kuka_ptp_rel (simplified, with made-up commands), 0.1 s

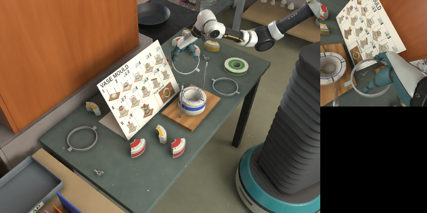R joints 32 22 85 10 -88 19, 555 -409 206, -11 5 -99, 91 -40 -12, 96, tips 17 -6 124, 24 105 124, 6 106 125, -10 40 66, -21 39 60. Torso joints 444. Base. Camera 1166 660 1148, -28 -63 -72, -92 40 0

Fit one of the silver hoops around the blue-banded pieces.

PTP_REL {A1 0.51, A2 -2.57, A3 -1.20, A4 -2.60, A5 2.07, A6 -1.01}
